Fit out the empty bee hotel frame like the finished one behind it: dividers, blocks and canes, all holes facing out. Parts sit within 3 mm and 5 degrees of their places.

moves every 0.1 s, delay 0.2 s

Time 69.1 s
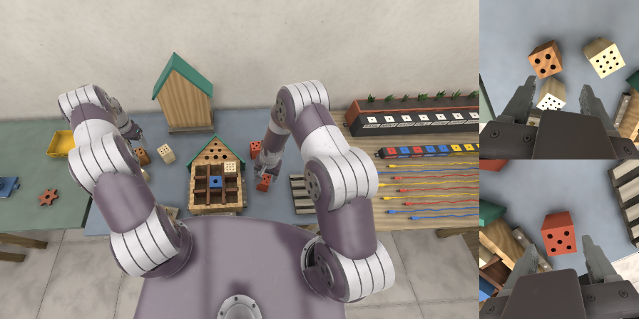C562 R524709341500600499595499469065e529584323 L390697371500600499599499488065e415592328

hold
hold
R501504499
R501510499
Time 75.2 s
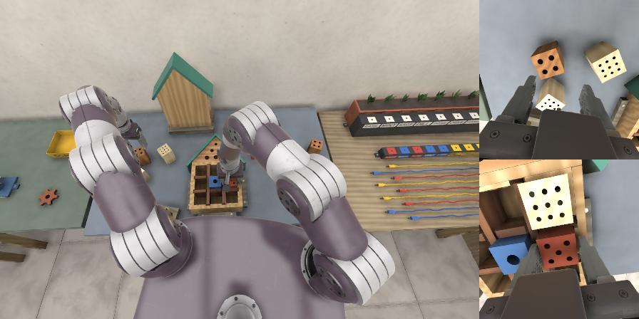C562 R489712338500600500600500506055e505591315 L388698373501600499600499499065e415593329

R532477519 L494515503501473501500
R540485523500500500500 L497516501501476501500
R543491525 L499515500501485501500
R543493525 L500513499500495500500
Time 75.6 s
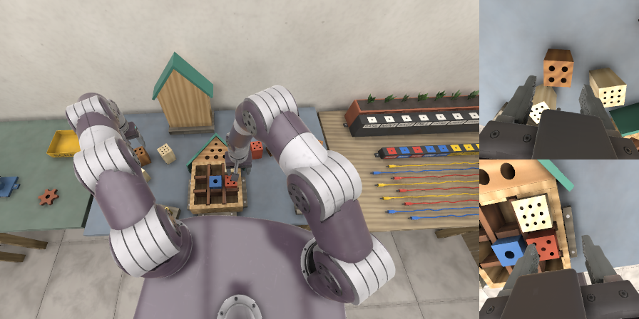C561 R499701345501600500600499506065e512582316 L384704375500600499592500538065e413601330

R544494526 L501508499
R544495526
R544497526
R544497526 L501498498
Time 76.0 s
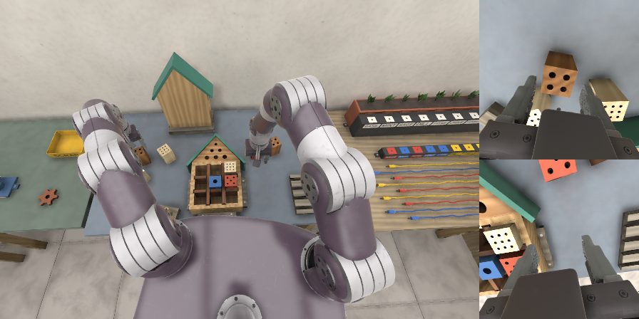C562 R517698356500600499600500506065e526580322 L383709375500600499589500546065e412607330

R544497526
R544498526
R542499525
R540498523
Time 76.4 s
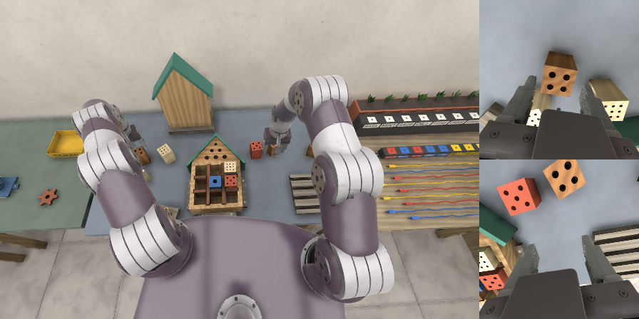C562 R535697367500600499600500506065e538583326 L383709374500600499589500546065e412607330

R531499517
R520499511
R510499505
hold
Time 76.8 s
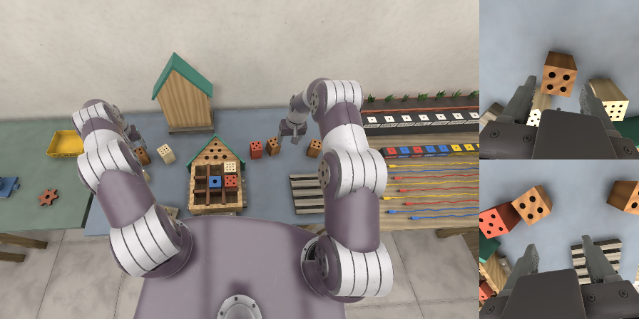C562 R550697376500600499600500506065e548588329 L383709374500600499589500546065e411607329

hold
R501500498
L501499499
L501503499
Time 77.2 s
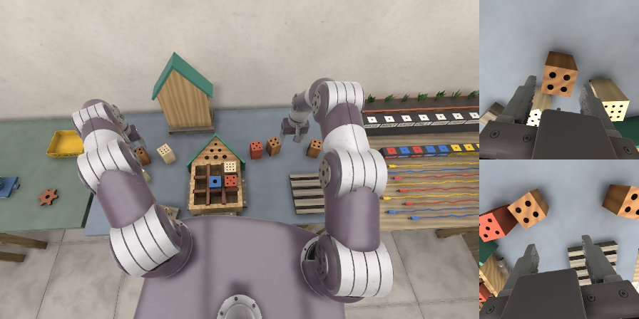C562 R551697377500600499600500506065e550589329 L383709374500600499589500546065e412607330

L500508499
L500514499501500501500
L500516499
L501513499
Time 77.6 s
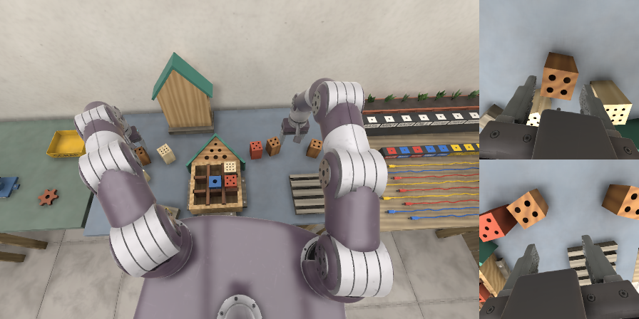C562 R551697377500600499600500506065e550589329 L383712374500600499589500546065e411609330

L501507498
L501502499
L501500499
hold
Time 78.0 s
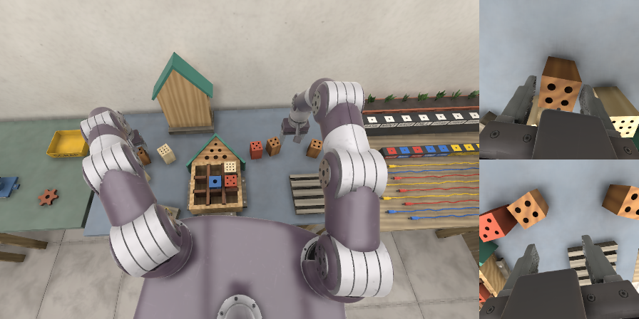C562 R551697377500600500600500506065e550589329 L383717374500600500589500546065e412614330

L501499498500500500472
hold
hold
hold
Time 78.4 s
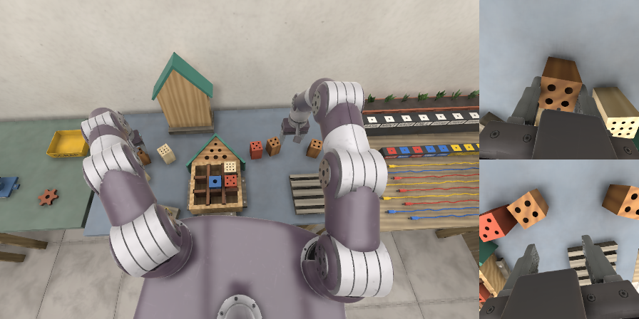C562 R551697377500600500600500506065e550589329 L383718374500600500589500546049e412615330

L501497499
L501489499
L501477499
L501463498
L502453498
L507449497500502500500
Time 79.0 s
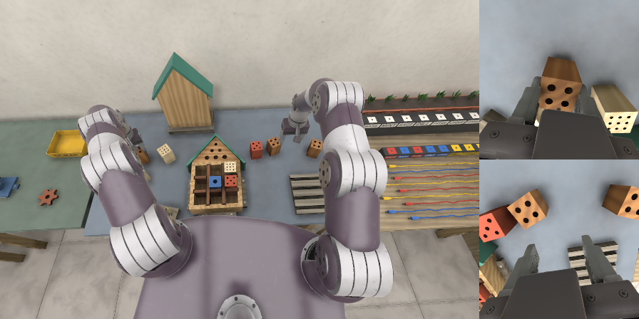C562 R551697377500600499600500506065e550589329 L383713374500600500589500546049e412610329

L514452495500503499500
L528464490499505499500
L542477487499507500500
L550485485500508500500
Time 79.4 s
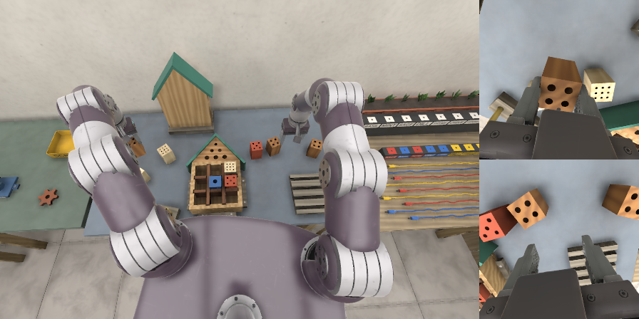C562 R551697377500600499600500506065e550589329 L385694373500600500590500544049e414591328

L552490484500508499500
L551494483499508499500
L552495483499508500500
L552497483500508500500
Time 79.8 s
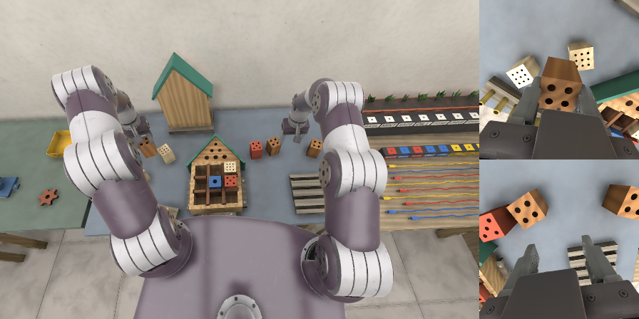C562 R551697377500600499600500506065e550589329 L405687368499600501594500533049e424577326

L552498483500508499500
L552500483499509499500
L552502484499509499500
L551504484500508499500
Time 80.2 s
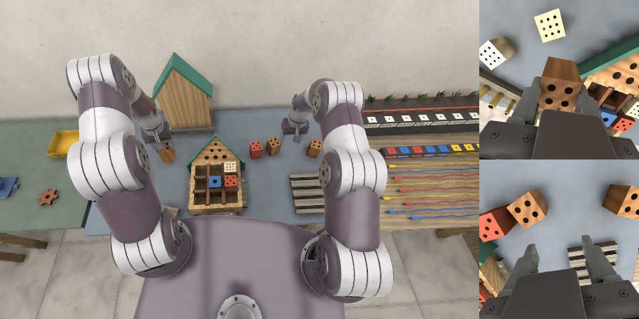C562 R551697377500600499600500506065e549589329 L426686361499600500598501522049e437569324

L550507484500508499500
L540516487500507500500
R500499499 L528524491500505500500
L515523495
